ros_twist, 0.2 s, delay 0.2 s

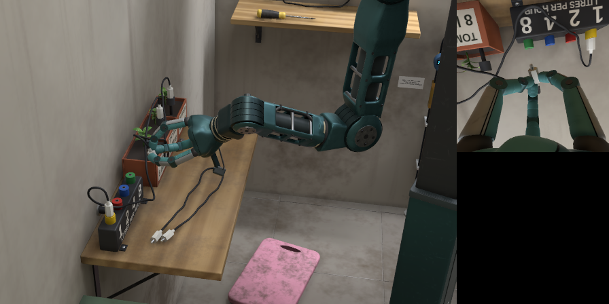R 466 246 148, 83 43 -36, -15 79 60, 5, tips 0 -6 147, 16 9 153, -6 3 149. Base. Camera -303 1299 955, 41 -74 -53, -87 -49 2

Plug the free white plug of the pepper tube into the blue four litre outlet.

twist: {linear: {x: 0.061, y: 0.099, z: -0.054}, angular: {x: 0.45, y: -0.43, z: -0.28}}
gripper: {position: 0.040}
thumb: {thumb_x: 0.000, thumb_y: 0.010, thumb_z: -0.010}
index: {index_x: -0.005, index_y: -0.005, index_z: -0.015}
middle: {middle_x: 0.005, middle_y: -0.005, middle_z: -0.015}
cmd_vel: {linear: {x: 0.000, y: 0.000}, angular: {z: 0.00}}
